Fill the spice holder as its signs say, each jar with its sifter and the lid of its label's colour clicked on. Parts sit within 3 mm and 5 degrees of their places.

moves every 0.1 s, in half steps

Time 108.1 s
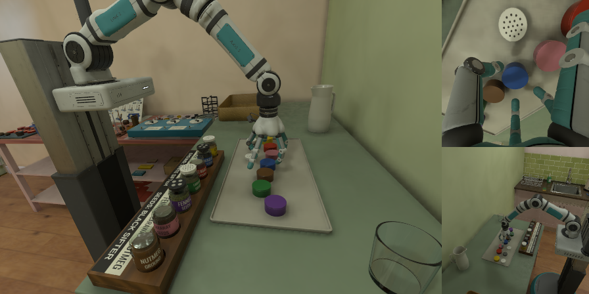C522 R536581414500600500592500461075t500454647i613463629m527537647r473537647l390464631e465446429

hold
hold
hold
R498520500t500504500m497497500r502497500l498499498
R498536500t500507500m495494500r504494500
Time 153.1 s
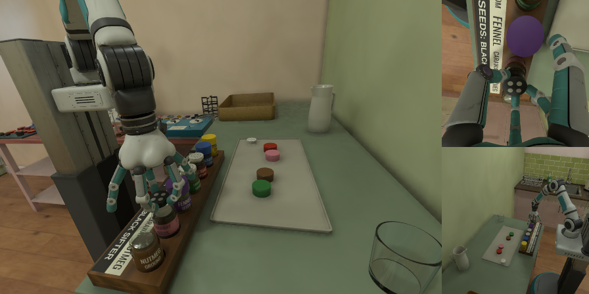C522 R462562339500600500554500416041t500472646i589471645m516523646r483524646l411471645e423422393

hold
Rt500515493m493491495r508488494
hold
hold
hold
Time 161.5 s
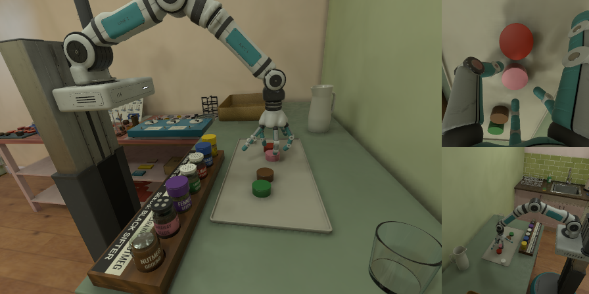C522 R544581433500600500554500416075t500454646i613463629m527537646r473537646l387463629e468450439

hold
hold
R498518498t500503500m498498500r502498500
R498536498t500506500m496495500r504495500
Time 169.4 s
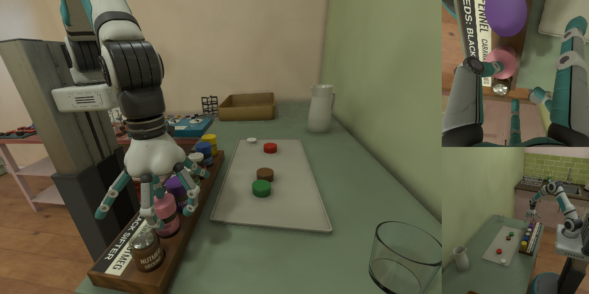C522 R468561331500600500554500416076t500454646i608465633m527537647r473538647l388464630e426427390

R498528500
R498538502t500499501i506498494
R498550502i504499496
R498550500t500498503
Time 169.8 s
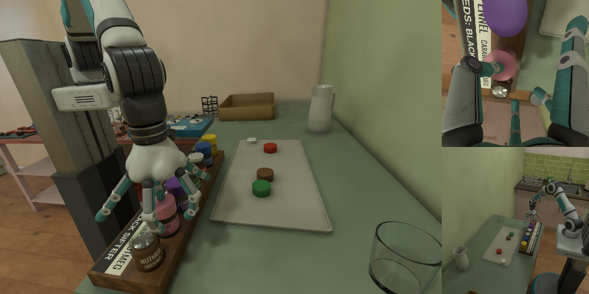C522 R468563331499600502554502416076t500455644i609465633m527537647r473538647l387463629e427430388

Rt500497504i504499496
Rt500496505i504499496
Rt500496506
R498540500t500496504i504498496m499498500r501499500
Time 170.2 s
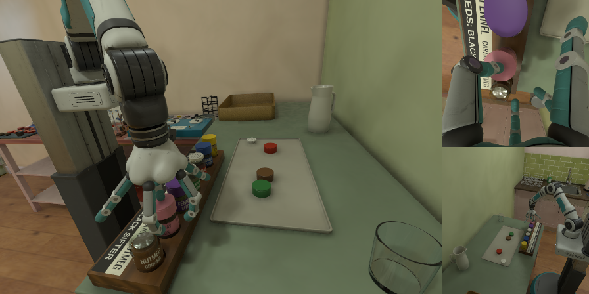C522 R468563331497600505553506416076t500455644i609465633m527537647r473538647l387463629e428431387

R498520502t500500503m497496500r503496500
R498496502t500502502
R498482500m498497500r503496500
R498476502t500504500
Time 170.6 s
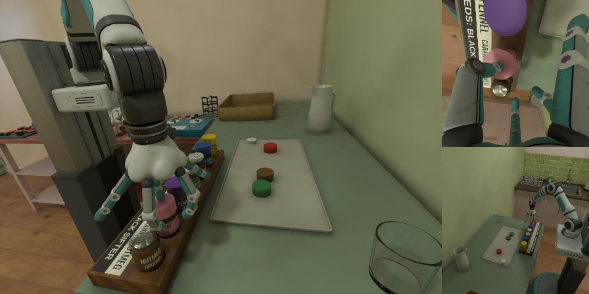C522 R468562331498600502554503416069t500456647i610464632m524534647r475534647l387463629e427428389

R501470508t500505499i502500498m497496499r503496499
R505470521t500501500i503499497m500499500r500499500
R516472543t500501500i504499496r500501500
R524478566i504499496
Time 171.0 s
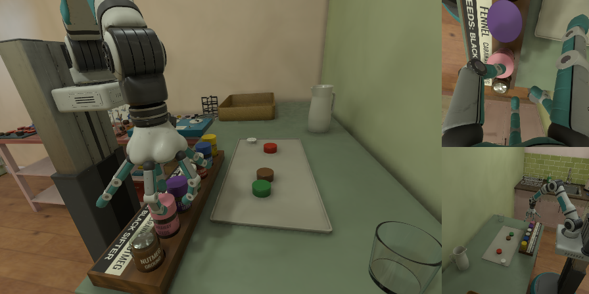C522 R470556335500600500554500416064t500459646i610464632m523532646r477532646l387463629e426423394

R533486586
R538494597500502500500i503499498
R539500603
R537502603
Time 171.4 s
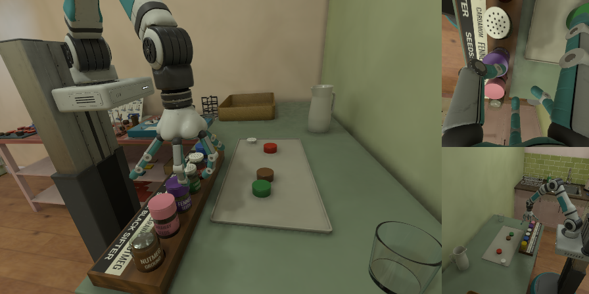C522 R478555355500600500553500415064t500460646i612464630m524532646r477533646l387463629e429417404

R537502601
R539502599
R539504599502502498500
R537504601
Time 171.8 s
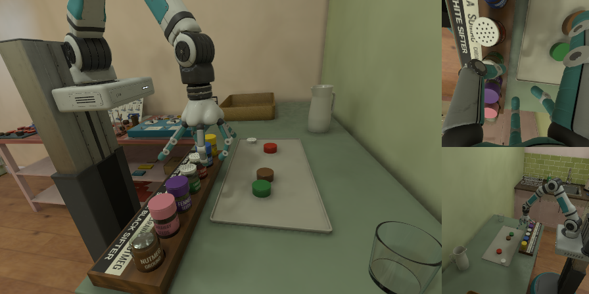C522 R487556377500600500552500415064t500460646i613463629m524532646r477533646l387463629e433415414

R537502601
R539502599
R539504599
R539504599500502500500
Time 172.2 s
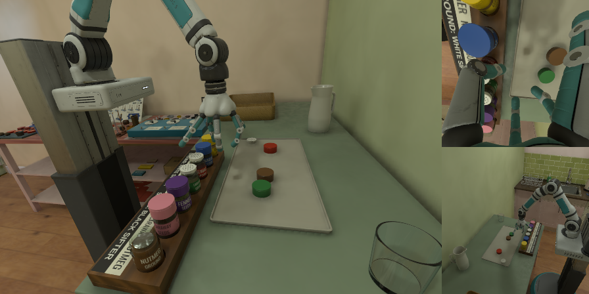C522 R496557399500600500552500415064t500460646i613463629m524532646r477533646l388463629e438414424

R538504599
R538502599
R539502599502500498500
R540502597
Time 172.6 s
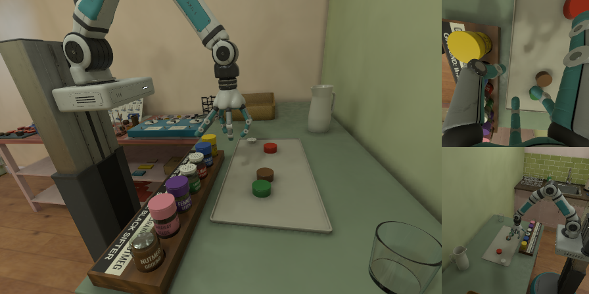C522 R506557420500600499551499414064t500460646i613463629m524532646r477533646l388463629e443415434

R538504597
R538502599
R538502599502502500500
R538504597
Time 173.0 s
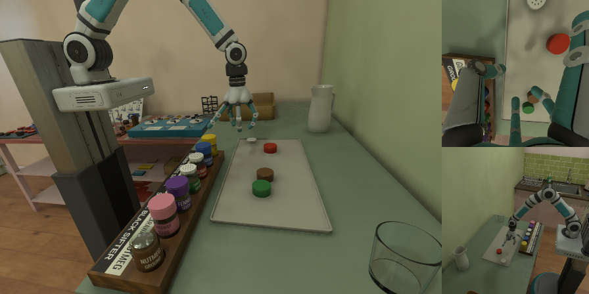C522 R513558439500600500551500414064t500460646i613463629m524532646r477533646l388463629e448419444

R538504597
R538504597500500498500
R538514595500502498500
R537528591
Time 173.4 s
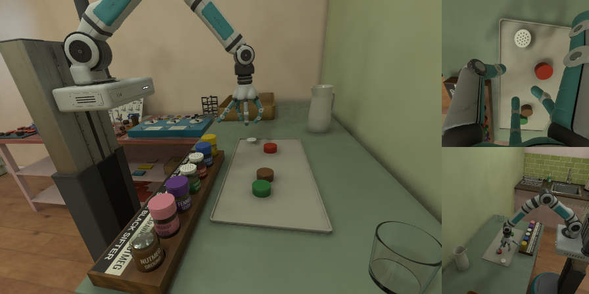C522 R524560464500600499550499413064t500460646i613463629m524532646r477533646l388463629e453425455

R531550578
R523568562
R514576539
R507568519
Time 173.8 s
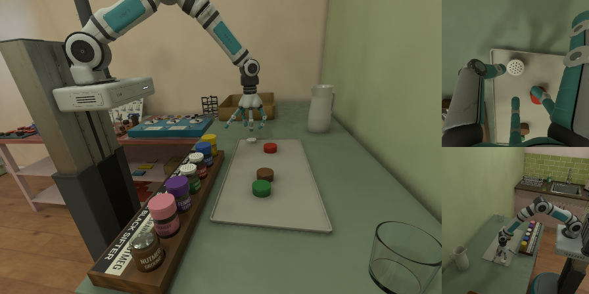C522 R529574478500600499549500413064t500460646i613463629m524532646r477533646l388463629e461437463

R501548506
R498528500
R496512497
hold
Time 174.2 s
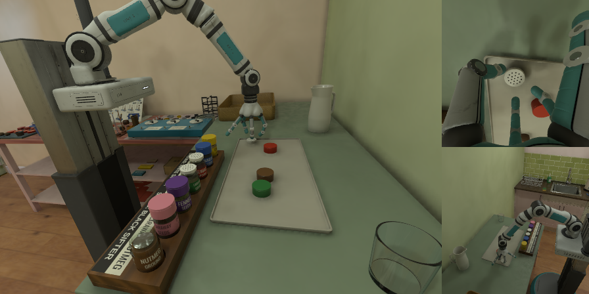C522 R530582479500600500549500413064t500460646i613463629m524532646r477533646l388463629e463443464

hold
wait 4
R499498496
hold
hold
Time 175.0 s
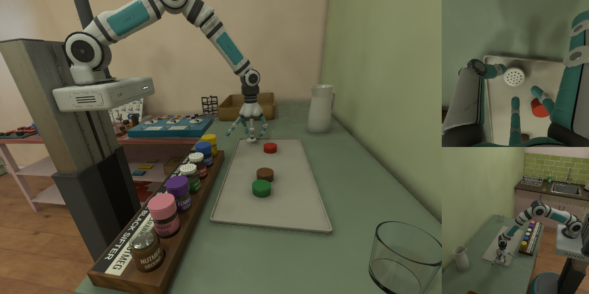C522 R530582478500600500549500413064t500460646i613463629m524532646r477533646l388463629e463443464

hold
R496518497t500503500m498498500r501497500
R497538495t500506500m496495500r503495500
R499536496t500509500m494492500r505492500
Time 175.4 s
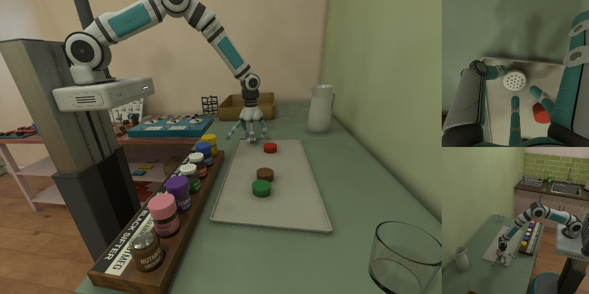C522 R530587478500600500549500413056t500464646i613463629m521529647r478530646l388463629e465446464

R498518498t500508500m496494500
R496506499t500507498i498500502m496495498r504495498l501501501
Rt500500501i501500500m499499500r501500500l500500499
Rt500499501l499500499
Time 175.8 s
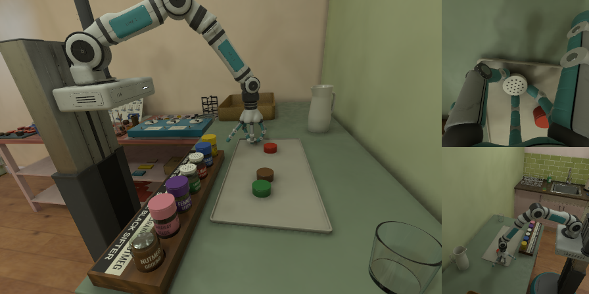C522 R530589478500600500549500413046t500470646i613463629m518525646r482525646l389464630e466448464

Rt500510496i498501502m495493497r505493497l501500501
Rt500521489i495501504m489485492r511485492l504501504
R498496498t500525486i494502505m486481489r514480489l506502505
R498484498t500522488i494502505r513482490l506502505
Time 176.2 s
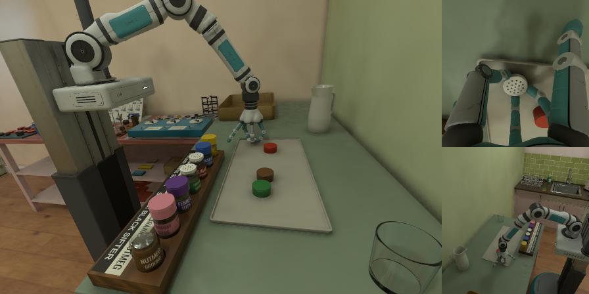C522 R530589478500600500549500413041t500473645i604466637m517523646r483524645l392465634e465448464

R496468497i496501503l506502505
R495444493t500521489i498501502m488484490r513484491l506502505
R492426487i499500501r512484491l506502504
R488410476m488484491l506502504
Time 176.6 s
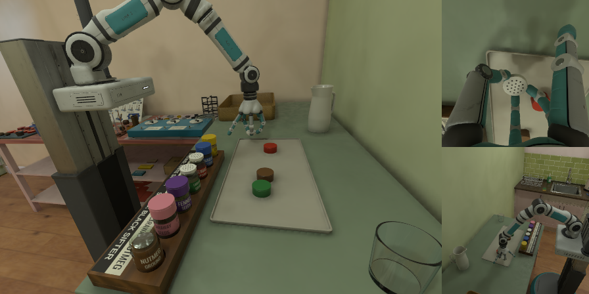C522 R529576476501600500549500413041t500473645i601467639m517523646r483524645l400467639e462440462

R482408461t500520490i499500500l505502504
R473418441r512485491l506502504
R463438424l503501502
R459460413m488485491l500500499
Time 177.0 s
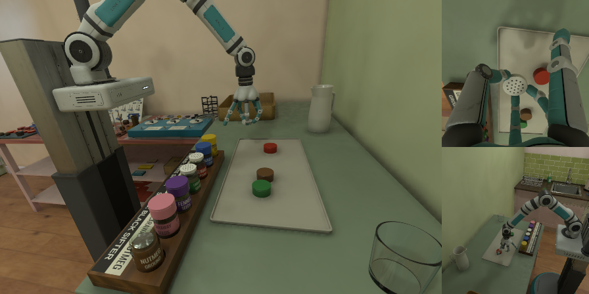C522 R523560463501600500550500413041t500473645i596469643m517523646r483524645l405469643e453425455

R456478406l500500499
R454490402t500519490i504499497l501501501
R454492402l505502502
R454494402
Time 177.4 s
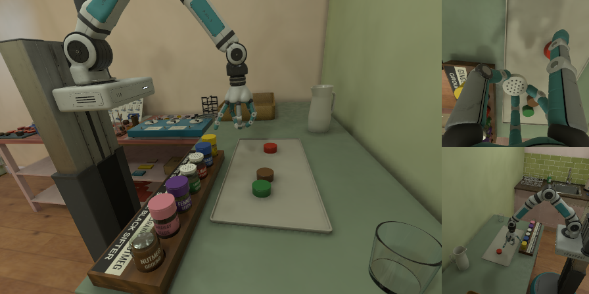C522 R513558442500600500550500413041t500473645i595469643m517523646r483524645l408470644e447418445

R454494402l502500501
R454494402l502500501
R454492402
R454494402
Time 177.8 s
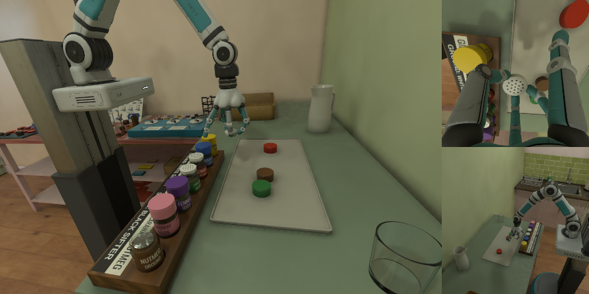C522 R504557421501600500550500413041t500473645i595469643m517523646r483524645l410471645e442415435

R454494402
R454494402
R454492402
R454492402
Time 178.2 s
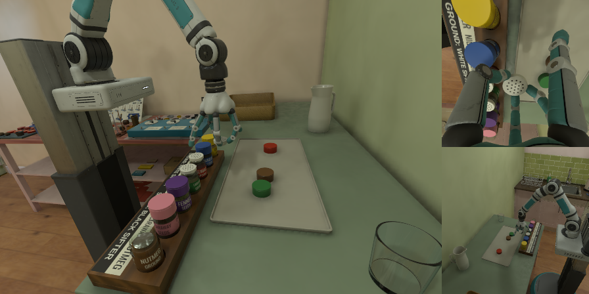C522 R494556400501600500550500413041t500473645i595469643m517523646r483524645l411471645e437413425

R454494402
R454494404
R454494404r513485491
R454494404
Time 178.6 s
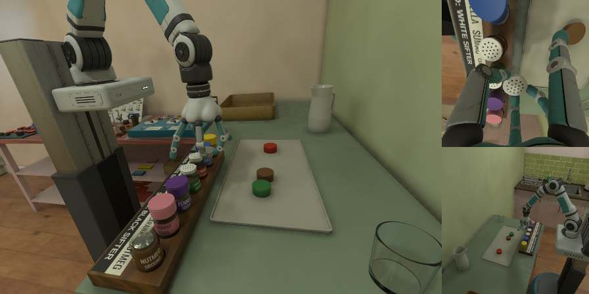C522 R484555379500600501550500413041t500473645i595469643m517523646r483524645l411471645e432413416

R454494402
R454494402
R454494404
R454494404
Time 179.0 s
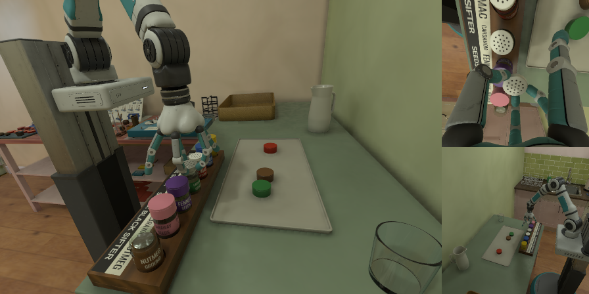C522 R474554357501600500550500413041t500473645i595469643m517523646r483524645l411471645e427415406

R456492404
R456494404
R454496404
R454502406
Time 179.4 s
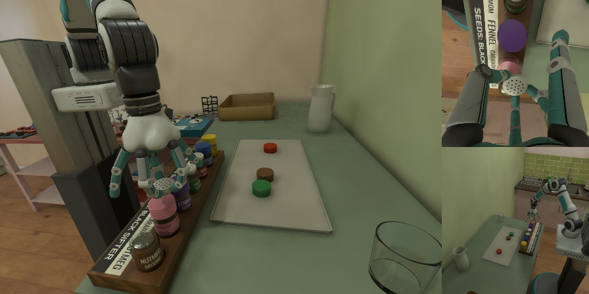C522 R465553336500600501550500413041t500473645i595469643m517523646r483524645l411471645e423419396

R457508410
R465522426
R474534445
R484532471
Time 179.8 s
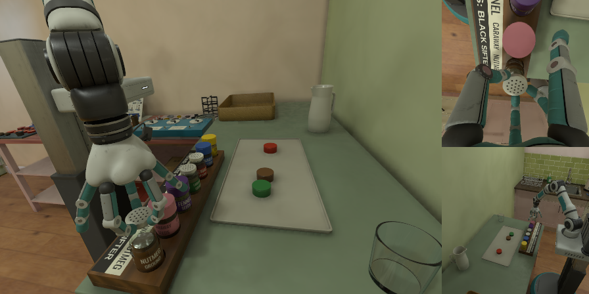C522 R458559321500600501550501413041t500473645i595469643m517523646r483524645l411471645e420426387

R493524491
R498510502
hold
hold
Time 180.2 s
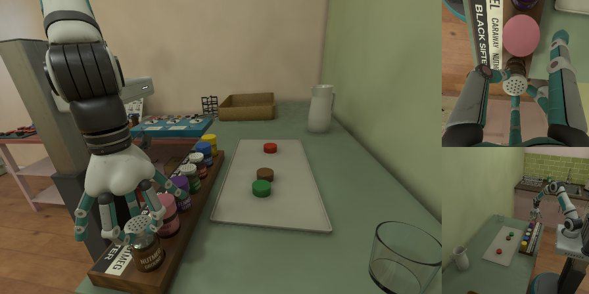C522 R458562321500600500549500413041t500473645i595469643m517523646r483524645l411471645e421428385

hold
hold
R498498502
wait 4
R499498506
Rt500518491m487485490r514485490
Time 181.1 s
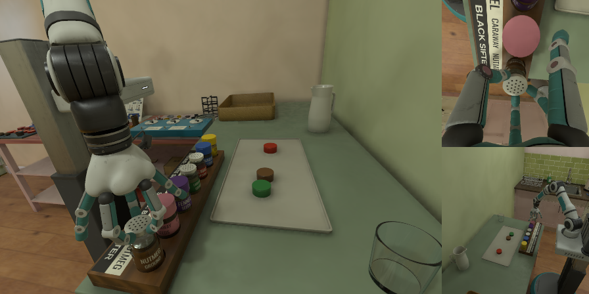C522 R458562321500600500549500413041t500473645i595469643m517523646r483524645l411471645e421428385

hold
hold
R497504504
R497512506
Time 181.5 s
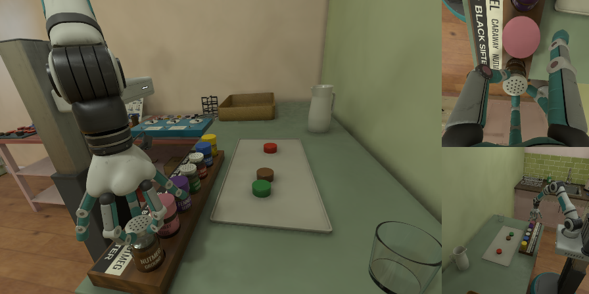C522 R458563321500600500549500413041t500472645i595469643m517523646r484524645l411471645e421429385

R499516506
R499514504
R498510502
R498510502
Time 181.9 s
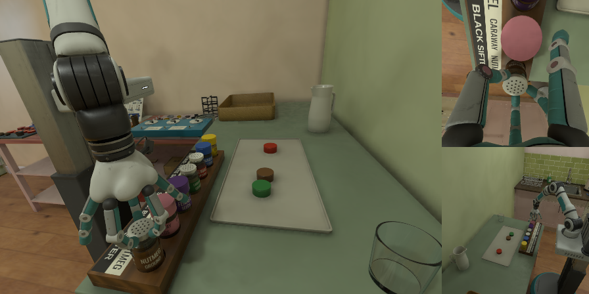C522 R458565321500600500550500413041t500472645i595469643m517523645r484524645l411471645e422430384

R497510504t500520490m487484490r514484490
hold
hold
hold
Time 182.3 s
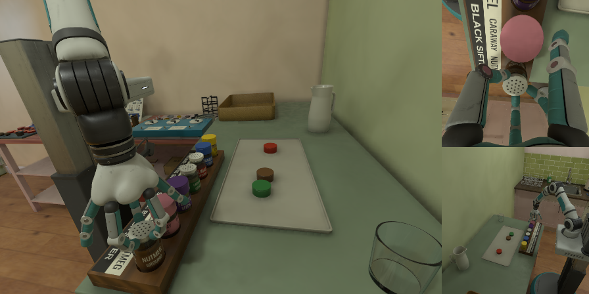C522 R458566322500600500549500413040t500472645i595469643m517523645r484524645l411471645e422431384

R499484496505500505500
R497472491513500508500
R497476493509500505500
hold
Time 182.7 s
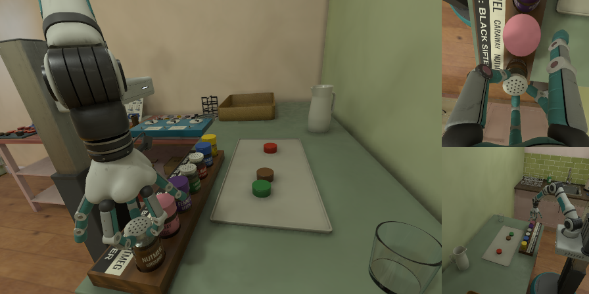C522 R457563320496600506549507413041t500472645i595469643m517523645r484524645l411471645e422432383

hold
hold
R500498502
hold
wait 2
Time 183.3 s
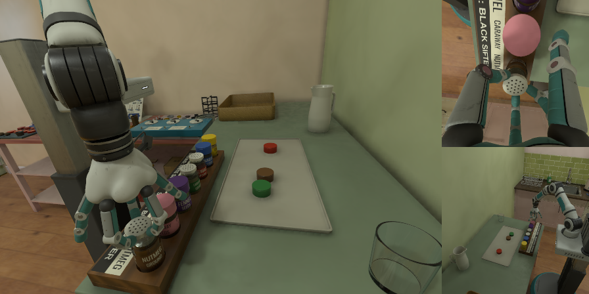C522 R458563320496600506549507413041t500472645i595469643m517523645r484524645l411471645e422432383

R499502508
R502506510
R503510509
R499512506
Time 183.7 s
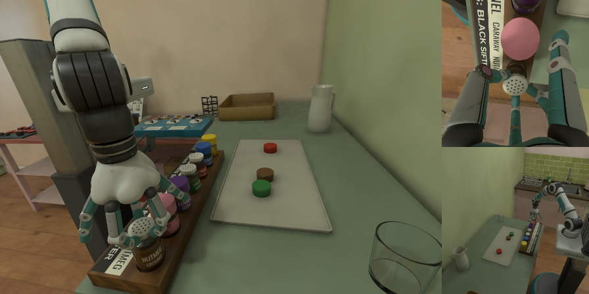C522 R458565321496600506549507413041t500472645i595469643m517523645r484524645l411471645e423432383

R497512504
R498508502
hold
R497502504
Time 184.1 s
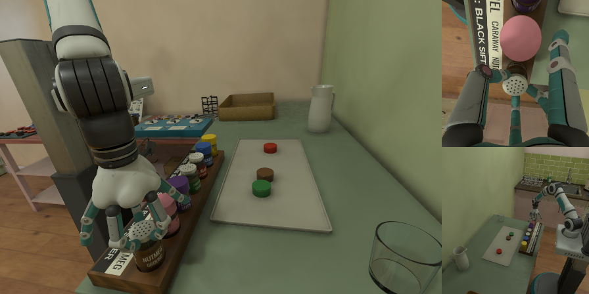C522 R458566321497600506549507413040t500472645i595469643m517523645r484524645l411471645e423433382

hold
hold
R497500504t500516493i504499497m490488493r510487493
R497498504t500505498i501500499m496496498r503496498
Rt500500499i501500500m500501500r500501500
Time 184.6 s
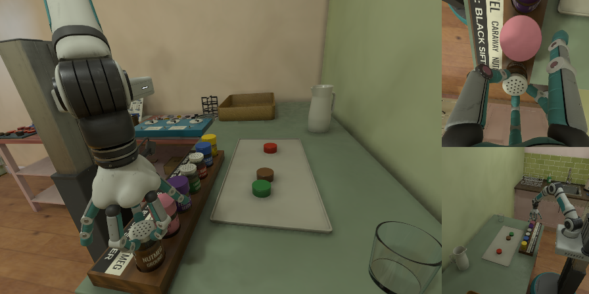C522 R458566321497600505549506413041t500471646i593470644m517523645r483523645l411471645e423433382

Rt500500499
R497496504t500500499m500501500r500501500
R498492502t500499500m501500500
R500482500494500497500t500496500i504499498m502502500r498502500l496499498
